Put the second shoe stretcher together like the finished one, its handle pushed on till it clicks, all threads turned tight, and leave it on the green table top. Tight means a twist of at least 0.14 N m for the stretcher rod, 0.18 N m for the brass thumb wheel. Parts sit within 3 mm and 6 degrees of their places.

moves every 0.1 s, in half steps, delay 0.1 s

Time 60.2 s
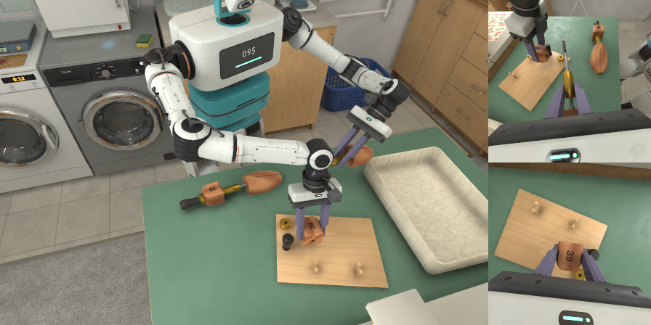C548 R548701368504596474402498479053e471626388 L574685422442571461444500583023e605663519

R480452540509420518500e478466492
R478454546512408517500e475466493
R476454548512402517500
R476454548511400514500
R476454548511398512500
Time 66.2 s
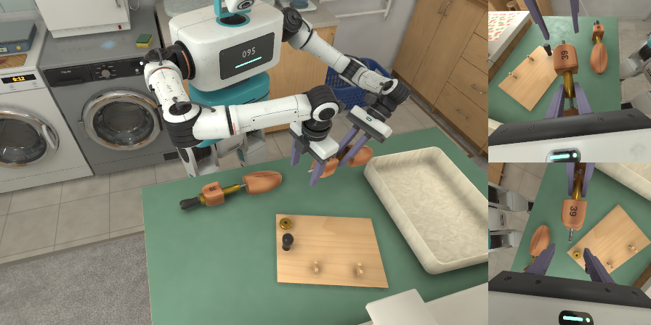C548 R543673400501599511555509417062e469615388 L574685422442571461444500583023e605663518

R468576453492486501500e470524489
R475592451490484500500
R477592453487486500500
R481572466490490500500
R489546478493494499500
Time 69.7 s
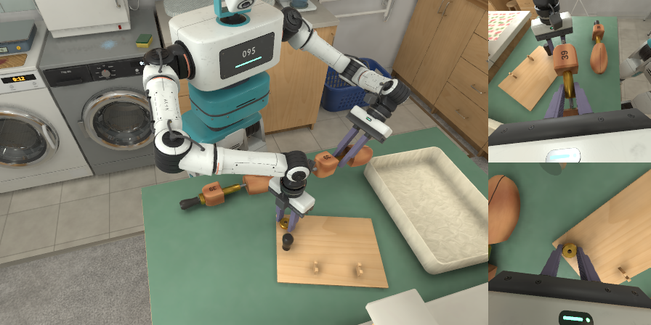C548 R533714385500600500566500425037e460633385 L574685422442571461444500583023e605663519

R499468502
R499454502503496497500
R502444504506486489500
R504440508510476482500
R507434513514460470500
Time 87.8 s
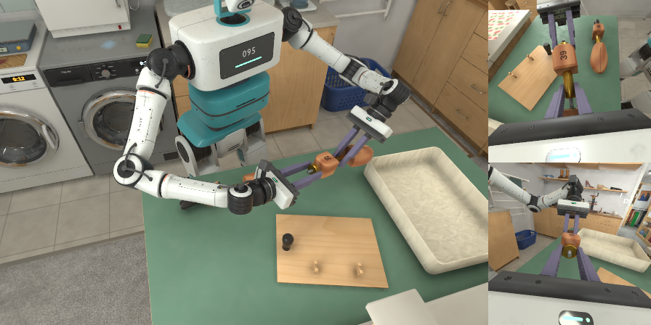C548 R554676408581521555554513417037e428663395 L574685422442572461444500583023e605663518

R500500500590524560500e495468483
R500500500590524560500
R500498500590524560500
R500498500590524560500
R499500502590522560500
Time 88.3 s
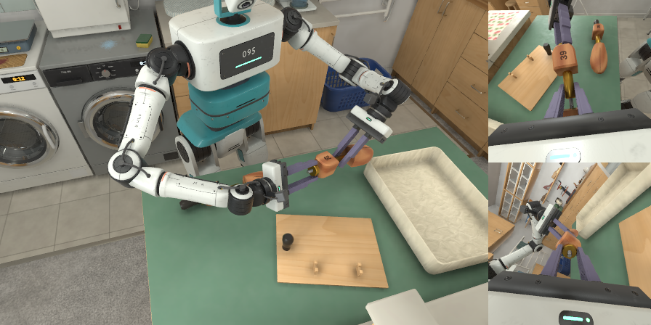C548 R554676408581521555504591459037e427655391 L574685422442572461444500583023e605663518

R499500502590522560500
R500498500590522560500
R499498502590522560500
R500498503590522560500e504464488
R500498503590522560500
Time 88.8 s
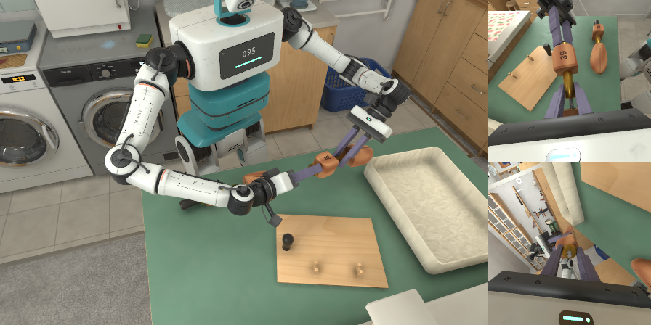C548 R554676408581521555450575544037e427648388 L574685422442571461444500583023e605663518

R500498500590522560500
R500498500590522560500
R500498500588522559500
R500498503588522559500
R500498503590524560500
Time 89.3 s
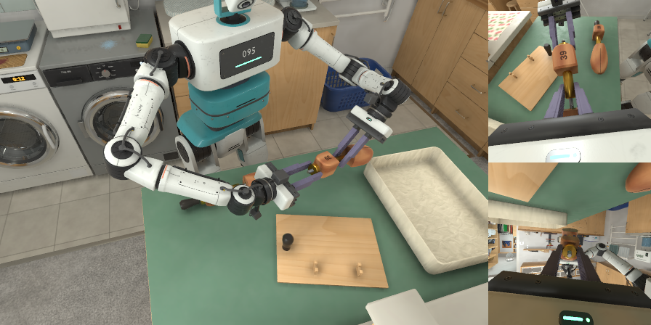C548 R554676408581521555448481583037e429639385 L574684422442571461444499583023e605663518

R500498500590524560500
R500498500591522559500
R501498498591522559500
R500498500579520552500
R500498500544512528500
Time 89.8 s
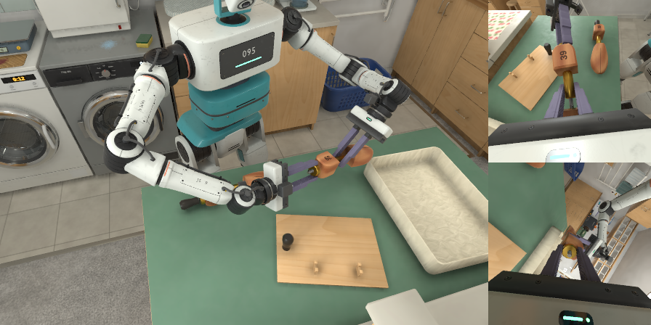C548 R554676408581521555499407536037e432631384 L574685422442572461443499582023e605663518

hold
hold
R501498498500500500510
R500498500500500500509
hold
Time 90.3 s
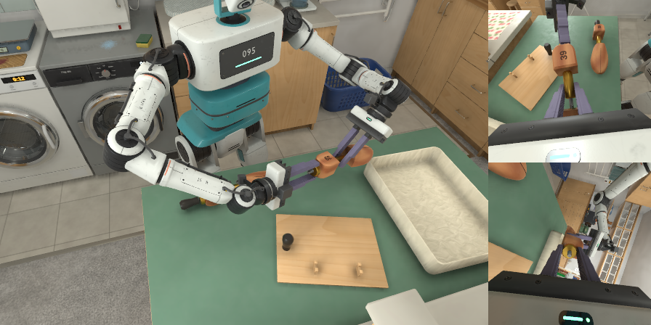C548 R554676408581521555508403525037e433629383 L574685422442571461443500582023e605663518

hold
R500502500498500499500
R500500500472492480500
R499500502436482455500
R499502502415478443500
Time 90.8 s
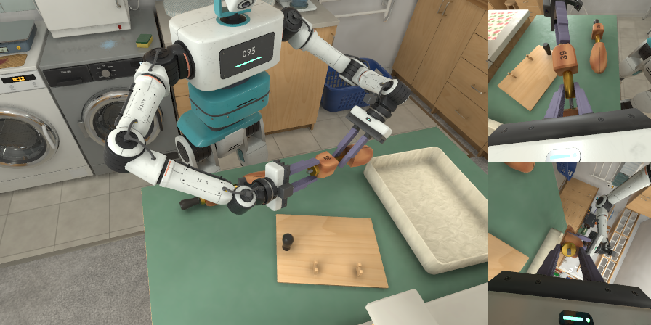C548 R554676408581520555501406534046e433631384 L574685422442572462444500583023e605663518

R499500502410478440500
R499498502410478440500e488524506
R497500500410478440500
R500500500410478440500
R500500500410476440500
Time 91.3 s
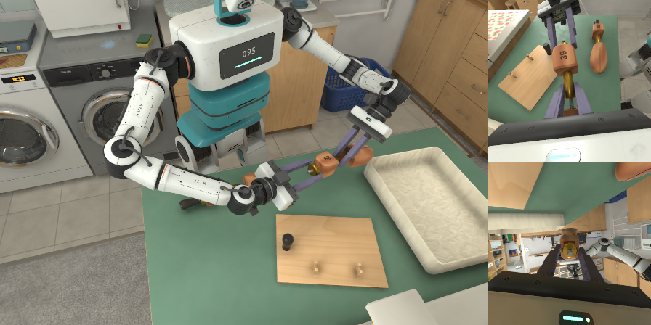C548 R554676408581521555447486583046e429638385 L574685422442572461444500583023e605663518

R500500500410476440500
R500500500412478441500
R499500502412478441500
R499498502410478440500
R500498500410476440500e496522507
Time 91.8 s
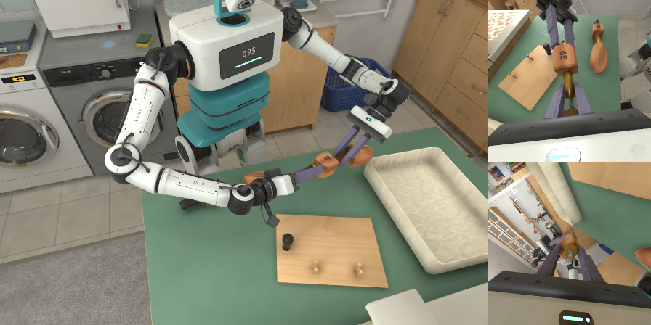C548 R554676408581521555448571548046e428647387 L574685422442572461444500583023e605663518

R500500500410476440500
R500500500410478440500
R499500502410478440500
R499498502410476440500
R502500501410476440500
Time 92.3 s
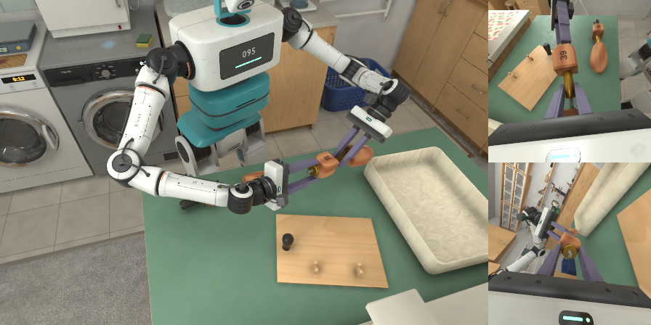C548 R554676408581522555507589455046e427654390 L574685422442572461444500583023e606663518

R500500500410476440500
R500500500412476441500e503522513
R500500500413476439500
R500500500413478439500
R499500502437484457500
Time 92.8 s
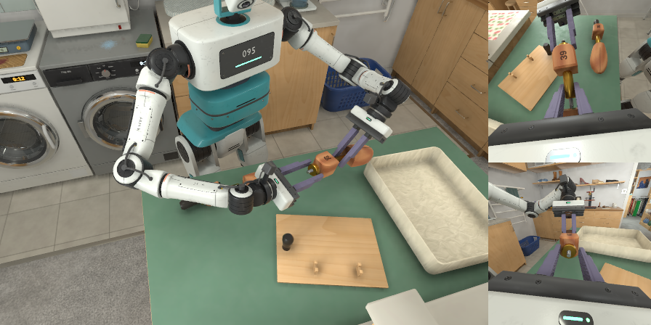C548 R554676408581521555555508417046e428662394 L574685422442572461444500583023e605663518

R499498502473494483460
R500498500494500498460
R500500500502500501460
R500500500502500501460
R500498500502500501490
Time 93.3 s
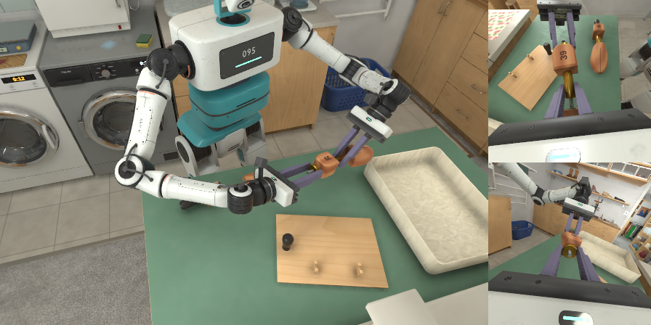C548 R554676408581521555558484420037e428664396 L574685422442572461444499583023e605663518

R500498500527508517490
R502500501566518543490
R500500500585522557500
R500500500588522559500e497468482
R500500500590524560500
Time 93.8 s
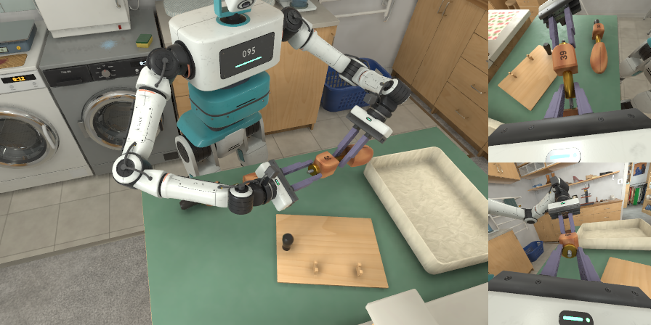C548 R554676408581521555547533418037e428661394 L574685422442572461444499583023e605663518

R500498500590524560500
R500498500590524560500
R502498501590524560500
R502500501590524560500
R500500503590524560500
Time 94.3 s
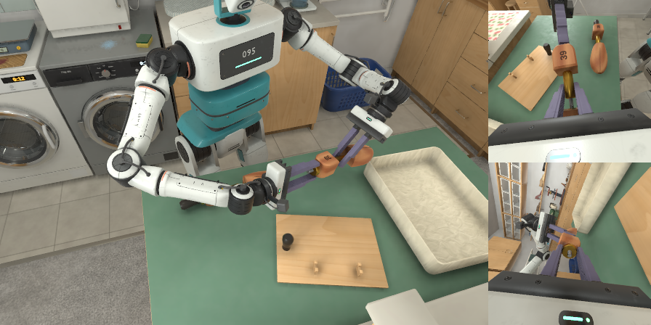C548 R554676408581521555485598484037e427653390 L574685422442572461444500583023e606663518

R499500502590524560500
R500498500590522560500
R502498501590522560500e507466488
R502498501588524559500
R500498503588524559500
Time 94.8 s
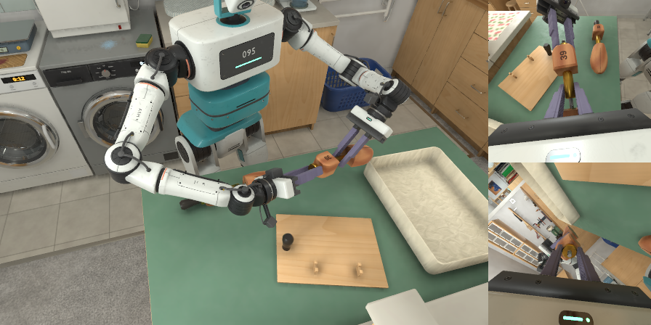C548 R554677408581521555443551564037e428645387 L574685422442571461444500583023e606663518

R500498500590522560500
R500498500590522560500
R502498501590524560500
R502498501590524560500
R502498501590522560500
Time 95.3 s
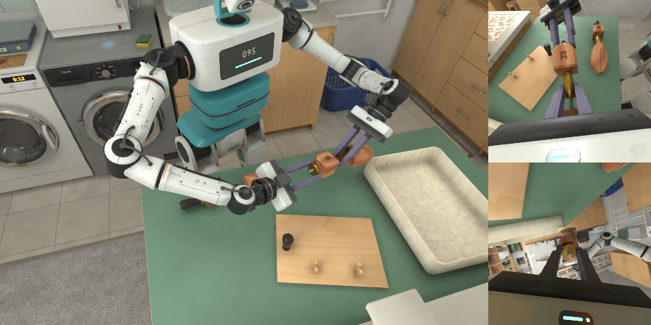C548 R554676409581521555460451577037e430637385 L574684422442571461444500583023e605663518

R502500501588522559500
R500500500588524559500
R500498500562516541500
R501498498525506517500
hold
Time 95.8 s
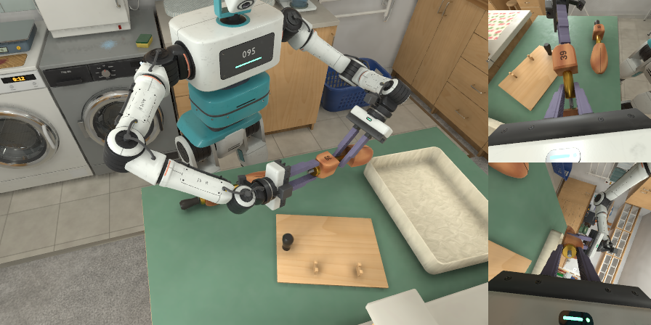C548 R554676409581521555507404526037e433630383 L574685422442571461443499582023e606663518

hold
R500500500498500499510
R500500500498500499509
hold
hold
hold
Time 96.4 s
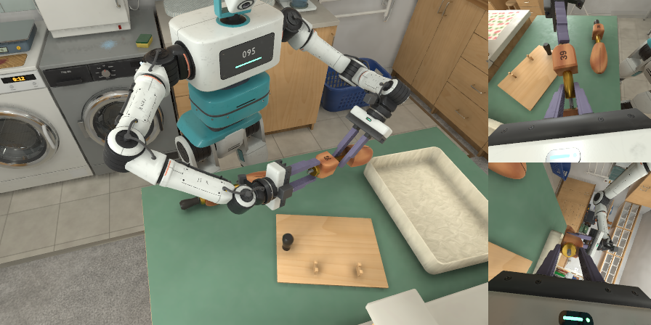C548 R554676408581521555507404525047e433630383 L574685422442572462444499583023e605663518

R499500502474492481500
R500500503436484455500e496516502
R499500502415480443500
R499500502409478441500
R498500499410476440500
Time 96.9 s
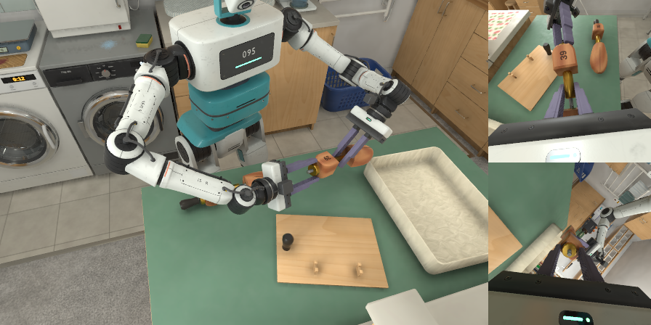C548 R554676409581520555478423560046e432633384 L574685422442572461444500583023e606663518

R498500499410476440500
R500500500410478440500
R500500503410478440500
R499500502410476440500
R500500500410476440500
